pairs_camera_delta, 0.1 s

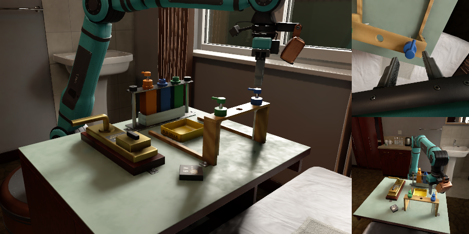R 239 -107 880, -1 94 33, 32 -31 90, 47. Camera 386, 1 -95 -33

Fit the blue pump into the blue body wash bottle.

position x=+0 y=+11 z=+3 rotation rx=+0.0 ry=+0.1 rz=-0.1
